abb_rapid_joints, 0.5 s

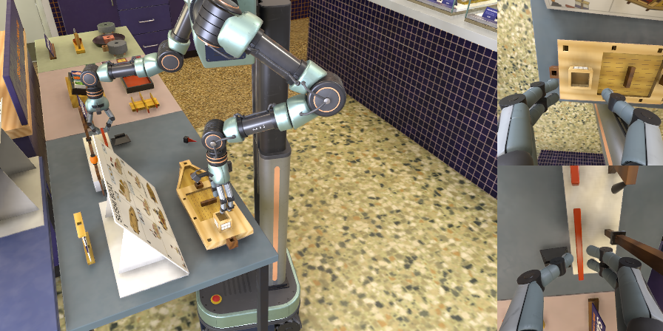R joints 21 10 63 11 -81 -20, 531 -322 117, 5 2 -100, 97 25 5, 19, tips 0 -19 145, 12 17 147, -12 18 147. L joints -61 17 134 7 -72 119, 102 276 165, 0 2 -100, 28 -96 -2, 64, tips 0 41 145, 12 -40 146, -12 -40 146. Torso joints 928. Base. Camera 160 1269 1024, -12 -80 -59, -99 16 -2
T_ROB_R: MoveAbsJ [20.9,10.3,62.8,10.9,-81.5,-19.6], vmax, fine, tool0;
T_ROB_R: g_MoveTo 19.3;
T_ROB_R: Set_thumb [0.0,-18.7,145.4];
T_ROB_R: Set_index [11.5,17.5,146.7];
T_ROB_R: Set_middle [-11.5,17.9,146.8];
T_ROB_L: MoveAbsJ [-61.3,16.7,134.4,7.4,-72.4,118.7], vmax, fine, tool0;
T_ROB_L: g_MoveTo 64.2;
T_ROB_L: Set_thumb [0.0,41.4,145.3];
T_ROB_L: Set_index [11.5,-39.9,146.3];
T_ROB_L: Set_middle [-11.5,-39.9,146.3];
Set_torso [928.0];
Set_base [0.0,0.0,0.0];

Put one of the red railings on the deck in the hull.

T_ROB_R: MoveAbsJ [22.6,9.6,54.6,10.4,-75.0,-20.7], vmax, fine, tool0;
T_ROB_R: g_MoveTo 19.7;
T_ROB_R: Set_thumb [0.0,-18.7,145.3];
T_ROB_R: Set_index [11.5,17.8,146.8];
T_ROB_R: Set_middle [-11.5,17.6,146.9];
T_ROB_L: g_MoveTo 64.4;
T_ROB_L: Set_thumb [0.0,42.0,145.3];
T_ROB_L: Set_index [11.5,-40.2,146.3];
T_ROB_L: Set_middle [-11.5,-40.2,146.3];
Set_base [-0.1,-0.1,0.0];
